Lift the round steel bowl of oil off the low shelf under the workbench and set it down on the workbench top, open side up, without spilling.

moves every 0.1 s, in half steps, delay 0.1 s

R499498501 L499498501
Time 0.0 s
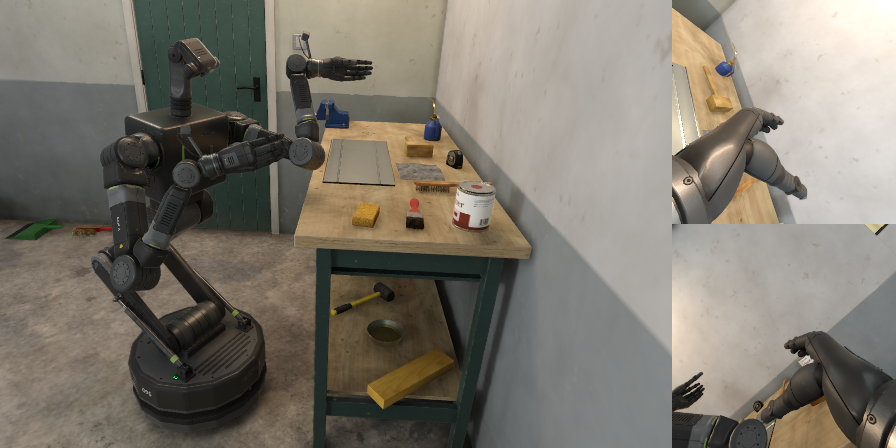C525 R451575548562491578572467439096t515488623i521606624m504606625r487607622l472604602e367656509 L519533650588491453452488413096t515512623i521394624m504394625r487393622l472396602e475601609

hold
Li501500500r500511501l500502501
Li502500500m501500500r500542494l502524507
Li502500500m502500500r502563467l506554496
Lm502500500r503551448l507561468
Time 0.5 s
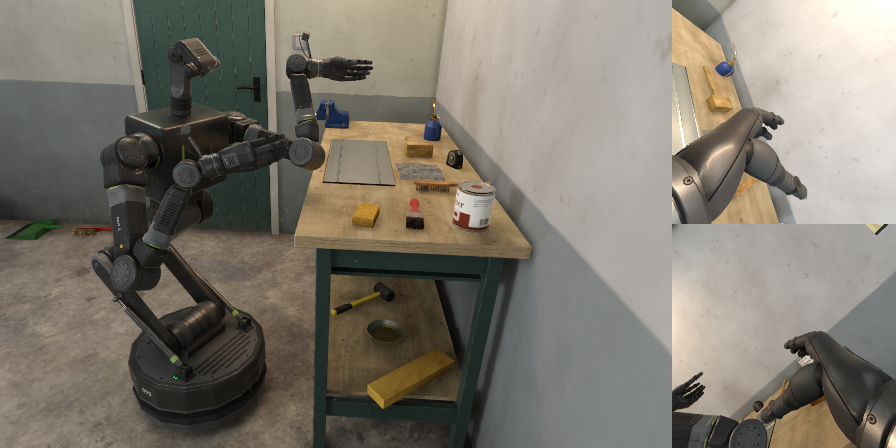C525 R451575548562491578572467439096t515488623i521606624m504606625r487607622l472604602e367656509 L519533650588491453452488413096t515512623i522395624m505394625r487423620l473411608e475601609

Ll504537454
Ll502511463
Ll500500484
Li501502501r500499495l501500495
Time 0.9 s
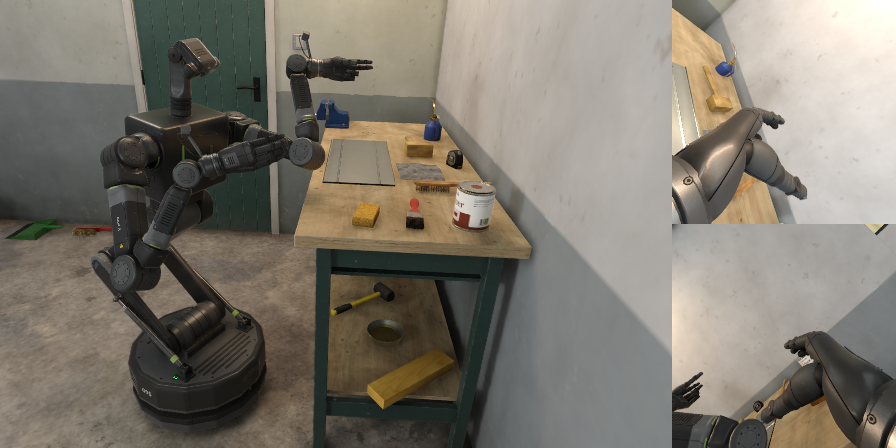C525 R451575548562491578572467439096t515488623i521606624m504606625r487607622l472604602e367656509 L519533650588491453452488413096t515512623i523394624m506394625r490461571l479461563e475601609

R497498494 L492498497499498501500t500495501i501508501m500505500l500500498e503508503
R498498483 L482500487496496501500e505514512
R497498465 L469504472494492503500t500495501i500505500m500505500e506526516
R499498449 L458510457493490504500t500493501i500504500m500505500e505534517
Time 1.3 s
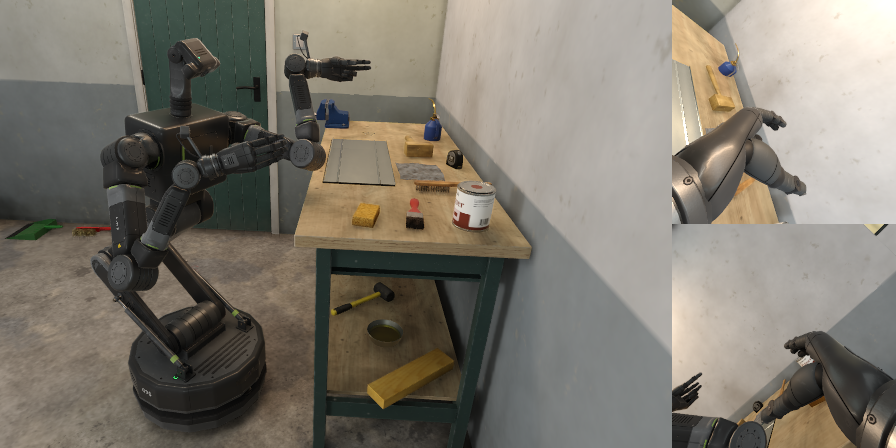C525 R451575546562491578572467439096t515488623i521606624m504606625r487607622l472604602e366655508 L517533648589491455454486412093t515508624i524402625m506398625r490460567l479461560e476602610

R500498438 L447520446491486505500t500494500i500505500m500505500e501542516
R500498435 L440532438490482504500t500495500i500505500m500505500e490548504
R498498436 L440546438491478502500t500496500i500505500m500505500e480558496
R500498435 L443558438493476501500t500495500i500505500m500505500e477568499
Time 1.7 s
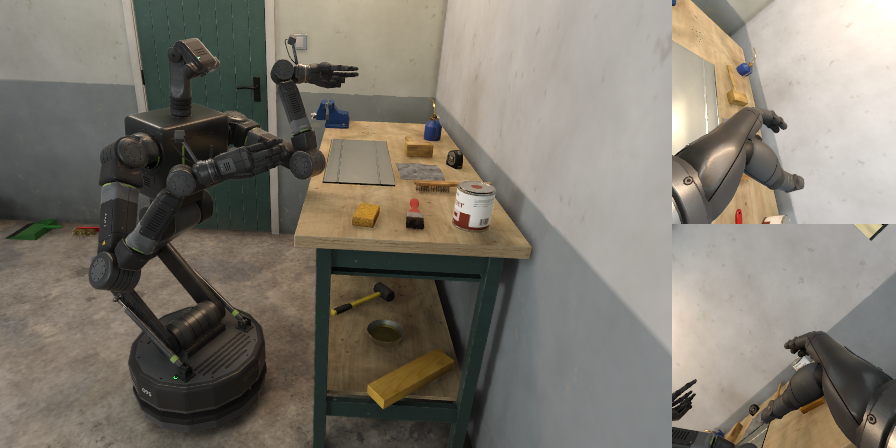C525 R451575534562492578572467439096t515488623i521606624m504606625r487607622l472604602e358651500 L507538638593491466465479409080t515501624i524408625m506404625r490460566l479461560e476609612

R501498436 L447570446496474498500t500495500i500505500m500505500e470582506
R501498436 L454580456497474497500t500496500i500505500m500505500e463594513
R501496439 L460590469502474496500t500496500i500505500m500505500e450606519
R501498507e501502501 L501500504500500500500t500496500i500505500m500505500
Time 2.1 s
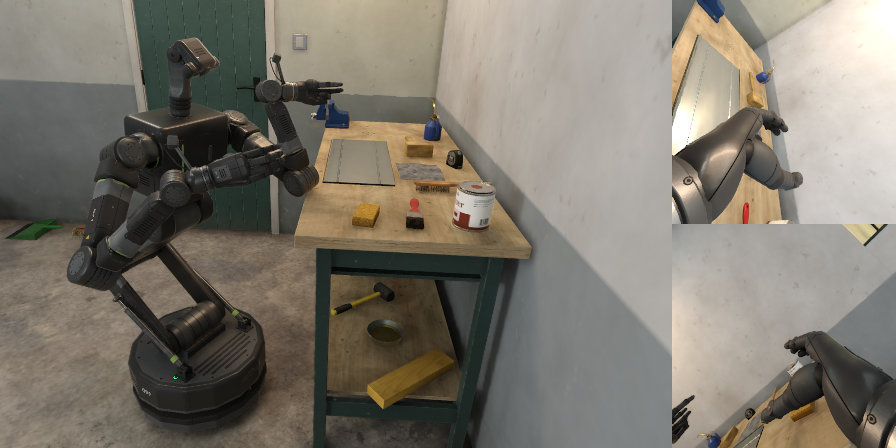C525 R451575520562491578572467439096t515488623i521606624m504606625r487607622l472604602e350644494 L498549629597488480478477405069t515496624i524414625m506410625r490460566l479461560e470624613

Re515512511 Lt500496500i500505500m500505500
Lt500496500i500505500m500505500
Lt500496500i500505500m500505500
Lt500496500i500505500m500505500
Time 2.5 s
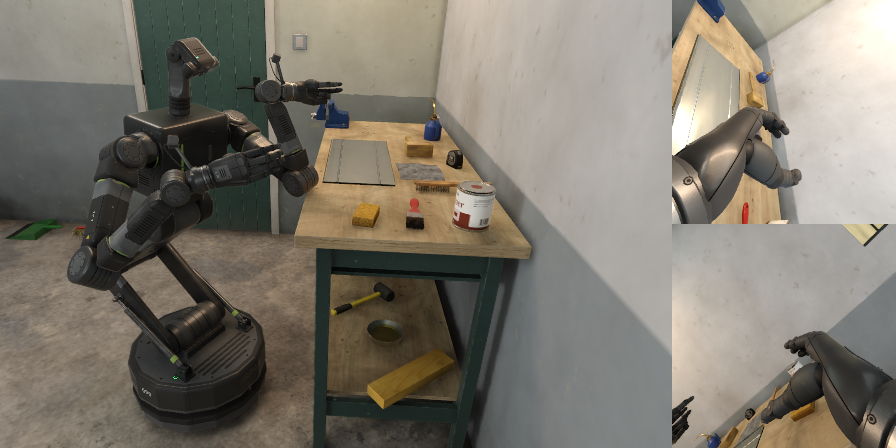C525 R452575523562491578572467439096t515488623i521606624m504606625r487607622l472604602e350644494 L497549629597487480478477405058t515491624i524420625m506417625r490460566l479461560e470624613

R500498503 L501498504500500500500t500496500i500505500m500505500
L498492504t500496500i500505500m500505500
L497486503t500496500i500505500m500505500
L494480503t500496500i500505500m500505500
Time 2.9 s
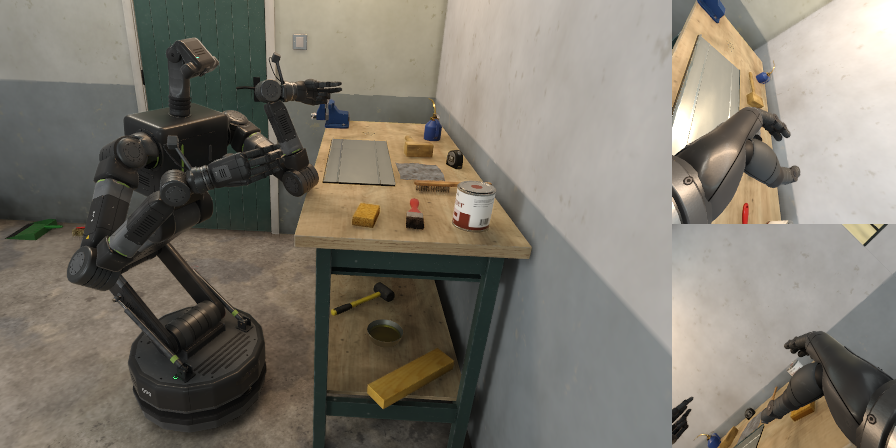C525 R452575523562491578572467439096t515488623i521606624m504606625r487607622l472604602e350644494 L497548629597487481478477405047t515486624i524427625m506423625r490460566l479461560e470624613

L494484503t500495500i500505500m500505500
Lt500495500i500505500m500505500
R498498504 Lt500495500i500505500m500505500
Lt500495500i500505500m501505500
